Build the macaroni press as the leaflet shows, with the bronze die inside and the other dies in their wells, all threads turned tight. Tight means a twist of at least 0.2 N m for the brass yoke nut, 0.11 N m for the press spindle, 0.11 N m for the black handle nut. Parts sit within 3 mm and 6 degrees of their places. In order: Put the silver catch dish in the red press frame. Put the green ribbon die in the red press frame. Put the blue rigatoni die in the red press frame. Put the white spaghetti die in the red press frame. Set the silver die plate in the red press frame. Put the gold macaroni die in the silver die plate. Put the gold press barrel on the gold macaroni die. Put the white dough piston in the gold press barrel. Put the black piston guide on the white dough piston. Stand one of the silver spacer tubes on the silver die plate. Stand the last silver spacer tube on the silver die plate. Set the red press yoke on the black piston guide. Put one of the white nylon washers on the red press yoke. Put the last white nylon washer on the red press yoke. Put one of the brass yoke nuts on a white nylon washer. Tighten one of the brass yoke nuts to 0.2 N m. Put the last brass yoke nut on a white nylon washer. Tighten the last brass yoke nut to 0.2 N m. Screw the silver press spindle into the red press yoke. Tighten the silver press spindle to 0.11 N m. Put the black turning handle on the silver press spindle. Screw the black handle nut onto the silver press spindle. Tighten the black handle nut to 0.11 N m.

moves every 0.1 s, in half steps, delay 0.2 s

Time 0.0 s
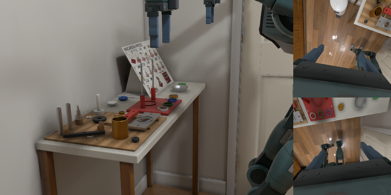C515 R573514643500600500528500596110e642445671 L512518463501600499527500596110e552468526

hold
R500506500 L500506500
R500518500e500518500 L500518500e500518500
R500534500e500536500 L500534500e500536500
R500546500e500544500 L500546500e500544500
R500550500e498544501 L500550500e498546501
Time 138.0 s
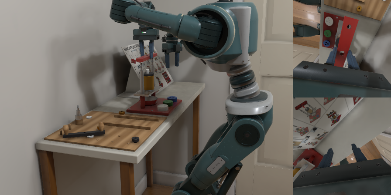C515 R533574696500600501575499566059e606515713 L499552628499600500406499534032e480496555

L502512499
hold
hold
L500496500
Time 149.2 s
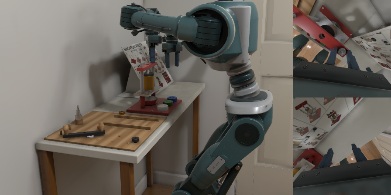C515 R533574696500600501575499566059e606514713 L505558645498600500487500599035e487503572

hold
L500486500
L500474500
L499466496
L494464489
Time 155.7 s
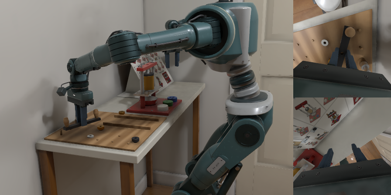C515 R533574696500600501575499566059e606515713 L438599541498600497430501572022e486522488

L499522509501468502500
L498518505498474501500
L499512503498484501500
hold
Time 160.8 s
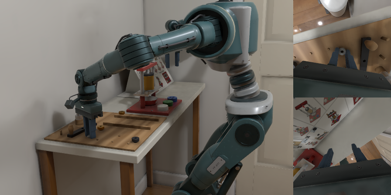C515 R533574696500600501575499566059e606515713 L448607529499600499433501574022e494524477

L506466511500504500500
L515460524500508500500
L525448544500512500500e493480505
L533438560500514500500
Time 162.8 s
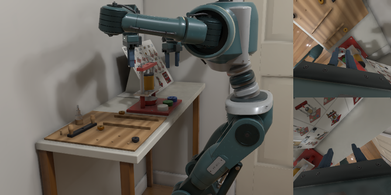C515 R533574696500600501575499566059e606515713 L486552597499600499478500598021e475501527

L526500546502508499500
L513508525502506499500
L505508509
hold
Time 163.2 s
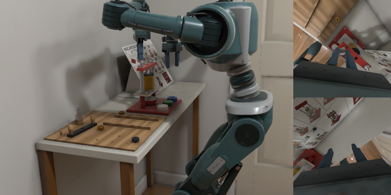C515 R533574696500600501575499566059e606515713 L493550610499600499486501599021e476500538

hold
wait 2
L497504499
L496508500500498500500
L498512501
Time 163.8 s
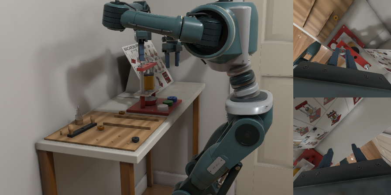C515 R533574696500600501575499566059e606515713 L493551611499600499487500599021e475501538

L500514500
L500516500
L500514500
L500508500
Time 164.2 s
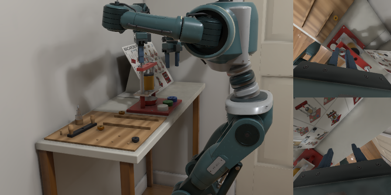C515 R533574696500600501575499566059e606515713 L493553611499600499486500599021e475502538

hold
hold
L500506500
L500514500
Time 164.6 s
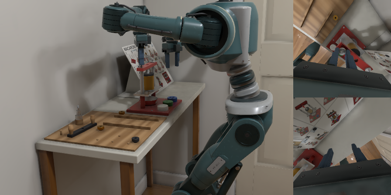C515 R533574696500600501575499566059e606515713 L493555611499600499486500599021e475503538

L500516500
L500514500
hold
hold
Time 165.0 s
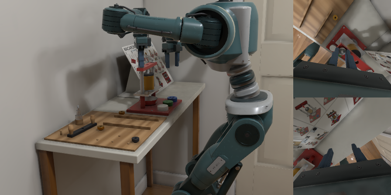C515 R533574696500600501575499566059e606515713 L493558611499600499486500599021e475505538

L500502500500500500514
hold
hold
hold
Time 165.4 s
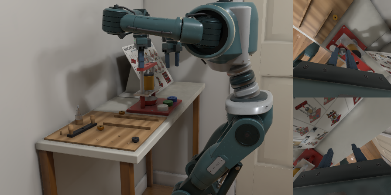C515 R533574696500600501575499566059e606515713 L493558611499600500486500599033e475505538

hold
hold
L499488498
L499474498
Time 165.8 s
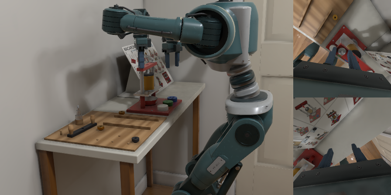C515 R533574696500600501575499566059e606515713 L493558611499600500486500599035e475505538

L499466498500498500500
L494466496500494500500e504476494
L478478487500486500500
L463496475500478500500
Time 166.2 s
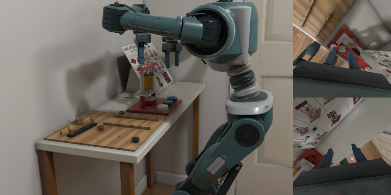C515 R533574696500600501575499566059e606515713 L492552610499600499484500599036e475501538

L455520470500470500500
L451538467500466500508
L455552470500466500500
L460560472500464500500
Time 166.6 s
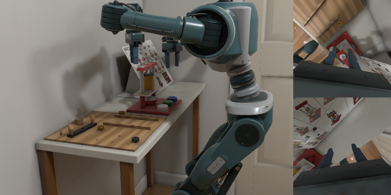C515 R533574696500600501575499566059e606515713 L483555604499600499463500593036e475503530

L465562475500464500500
L469566475500464500500
L474570476500464500500
L479570478501464502500
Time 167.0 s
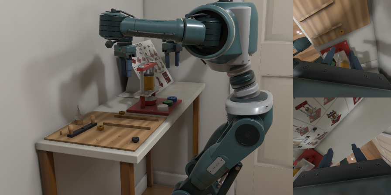C515 R533574696500600501575499566059e606515713 L476567599499600499442500582044e474508525

L484570480501466502500
L489570481500466500500
L493574486500464500500
L497570491500468500500e501526497
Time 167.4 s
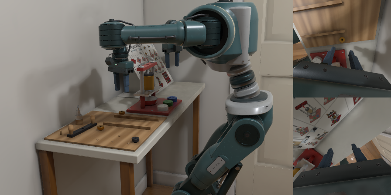C515 R533574696500600501575499566059e606515713 L471585593499600499420500560044e474518519

L498552494500476500500e501522504
L499532498500484500500e501514502
L500518500e501510502
Le500502500
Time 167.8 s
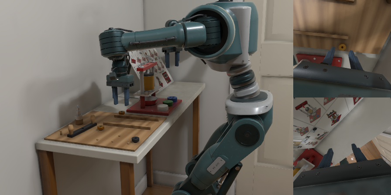C515 R533574696500600501575499566059e606515713 L471597592499600499410500543044e474523520

hold
hold
hold
L500506500
L500516500
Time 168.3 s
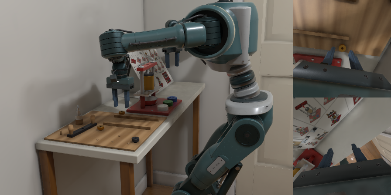C515 R533574696500600501575499566059e606515713 L471598592499600499410500543044e474523520

L500528500500498500500
L498534501
L498530501
L500520500500500500460
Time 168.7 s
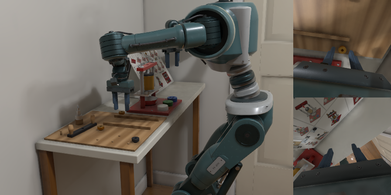C515 R533574696500600501575499566059e606515713 L471603592499600499409500542044e474526521

L500510500500500500460
L500504500500500500460
L500502500500500500467
hold
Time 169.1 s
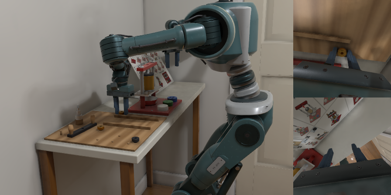C515 R533574696500600501575499566059e606515713 L471606592500600499409500542026e475528521

hold
L500488500
L498472501500496500500
L496450508501482502500
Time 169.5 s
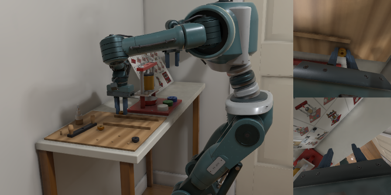C515 R533574696500600501575499566059e606515713 L471605592500600499409500542025e475527521

L493436515500470500500
L493430526500464500500
L495432534500462500500
L501436538500464500500
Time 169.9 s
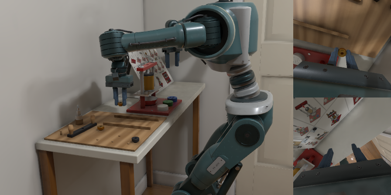C515 R533574696500600501575499566059e606515713 L469592595499600499403499523025e474522522

L507438542500464500500
L513440542500464500500
L516442543500462500500
L520442544500462500500
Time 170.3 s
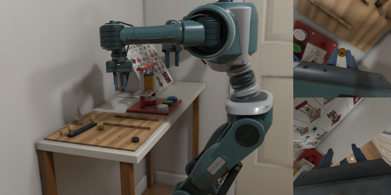C515 R533574696500600501575499566059e606515713 L471578604499600499400499495025e473516530

L525444544500464500500
L530446542500464500500
L533448543500462500500
L536450544500462500500
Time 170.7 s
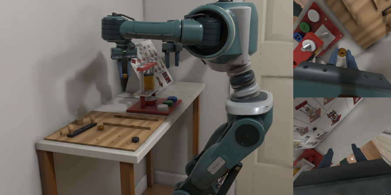C515 R533574696500600501575499566059e606515713 L476566614499600499406499467025e474510539

L538454544500464500500
L539456543500464500500
L542458544500464500500
L545462545502464499500
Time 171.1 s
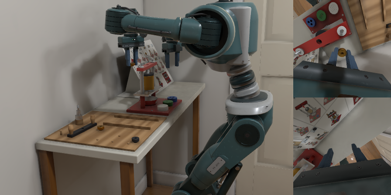C515 R533574696500600501575499566059e606515713 L484555623499600499419498442025e477504549

L547468547502462499500
L550474548500462500500
L550480548500464500500
L552492549500464500500
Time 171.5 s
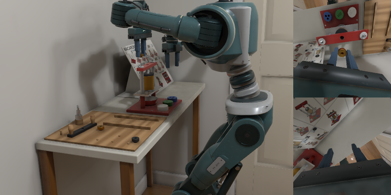C515 R533574696500600501575499566059e606515713 L493549633499600500436499423025e481500558

L547504547500466500500
L531514533500474500500
L518520519500482500500
L507514508502490499500
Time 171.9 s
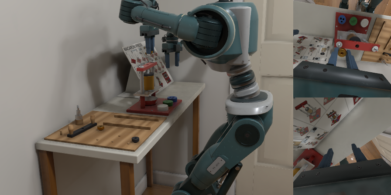C515 R533574696500600501575499566059e606515713 L504548644499600499460499408025e488497571

hold
hold
hold
hold
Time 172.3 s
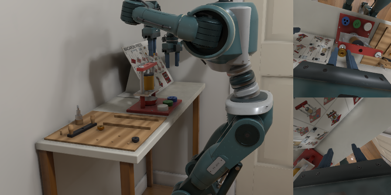C515 R533574696500600501575499566059e606515713 L505550645499600500464500407025e489498572

L500508500
L500514500
L500518500
L500520500
L499518498
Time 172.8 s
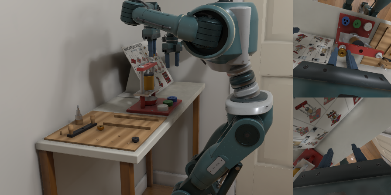C515 R533574696500600501575499566059e606515713 L505552645499600500464499407025e488499572

L499514498
hold
L500504500
hold
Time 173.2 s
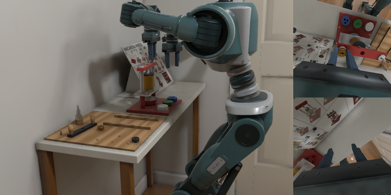C515 R533574696500600501575499566059e606515713 L505555645499600500464500407025e488501572

hold
L500504500499544503500
L500504500499590503500
L500502500500606500500
L500502500500606500500
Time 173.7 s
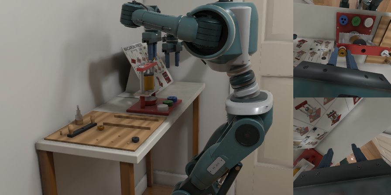C515 R533574696500600501575499566059e606515713 L505555645498600500436499423024e488501572

L500502500500606500500
L500502500500608500500
L500502500500606500500
L500502500500606500500
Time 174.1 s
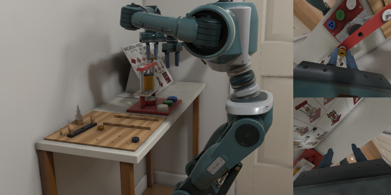C515 R533574696500600501575499566059e606515713 L505555645499600500400499493024e487504572

L501502502500606500500
L501502502500606500500
L501502502500604500500
L501502502500604500500
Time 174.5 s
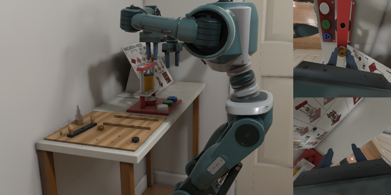C515 R533574696500600501575499566059e606515713 L505555645499600500426499567024e487506572

L503502501500606500500
L503502501500606500500
L503502501500606500500
L503502501500604500500
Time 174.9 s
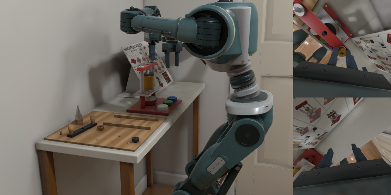C515 R533574696500600501575499566059e606515713 L505555645499600500498500600024e487507572

L502502499500604500500
L502502499500606500500
L502502499500606500500
L502502499500606500500
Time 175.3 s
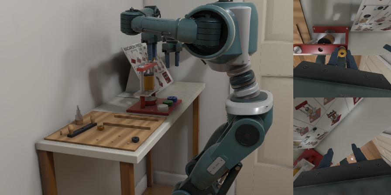C515 R533574696500600501575499566059e606515713 L505555645499600499570501571024e487508573

L502504499500606500500
L502504499500598500500
L502502499500562500500
hold
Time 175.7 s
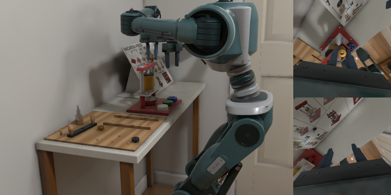C515 R533574696500600501575499566059e606515713 L505556645499600499600501501024e487509573

L502502499500504500500
hold
hold
L502502499500452500510
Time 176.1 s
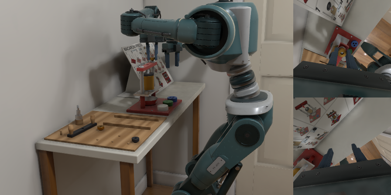C515 R533574696500600501575499566059e606515713 L505556645499600499600501491024e487509573

L502502499500406500500
L500500500500392500500
L500500500500392500500
L500500500500392500500
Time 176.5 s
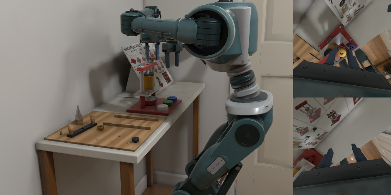C515 R533574696500600501575499566059e606515713 L506556645499600499589501545034e487508573

L500500500500390500500
L500500500500392500500
L500500500500390500500
L498500501501390502500
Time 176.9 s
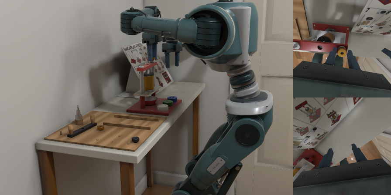C515 R533574696500600501575499566059e606515713 L506556645499600499526501596034e487507573

L498500501501390502500
L500500500500392500500
L500500500500390500500
L500498500500392500500
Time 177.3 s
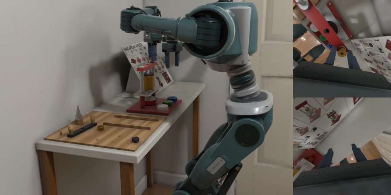C515 R533574696500600501575499566059e606515713 L505556645499600499446500584034e487506572

L502498499502392499500
L500500500502390499500
L500500500500392500500
L500500500500392500500
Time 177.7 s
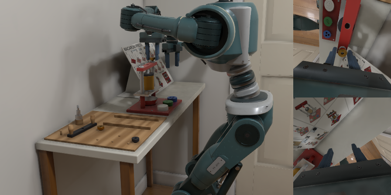C515 R533574696500600501575499566059e606515713 L505556645499600500401499517034e487504572

L500500500500392500500
L498500501500390500500
L500500500500390500500
L502500499500392500500
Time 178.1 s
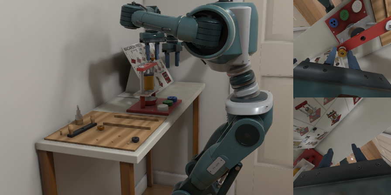C515 R533574696500600501575499566059e606515713 L505556645498600500421499438034e488501572

L500500500500390500500
L500500500500390500500
L500500500500392500500
L500498500500392500500
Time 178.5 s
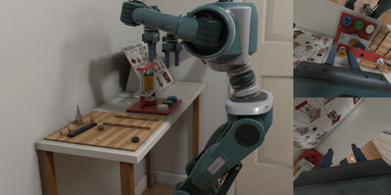C515 R533574696500600501575499566059e606515713 L505556645498600500493500400034e488499572

L500498500500392500500
L500500500500390500500
L500500500500408500483
L500500500500484500500
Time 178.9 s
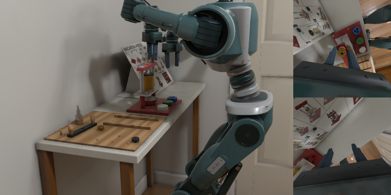C515 R533574696500600501575499566059e606515713 L505555645498600499569501428034e490495572

L500500500499566498500
L500500500499602498500
L500500500500608500500
L500500500500608500500
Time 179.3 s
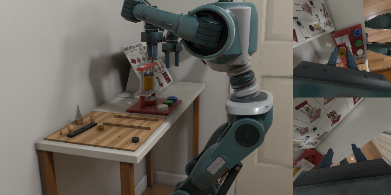C515 R533574696500600501575499566059e606515713 L505555645499600499547500412025e489497572

L500500500500608500490
L500500500500610500500
L500500500500610500500
L500500500500608500500
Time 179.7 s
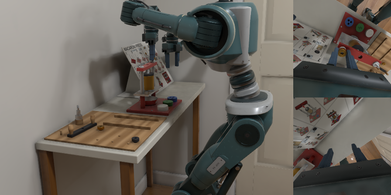C515 R533574696500600501575499566059e606515713 L505555645498600499466499406024e488500572

L500502500500610500500
L500502500500610500500
L500502500500608500500
L501502502500608500500
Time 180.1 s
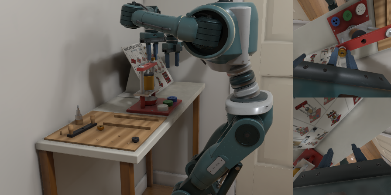C515 R533574696500600501575499566059e606515713 L505556645498600500407499463024e488502572

L501502502500608500500
L501502502500610500500
L500502500500610500500
L500502500500610500500
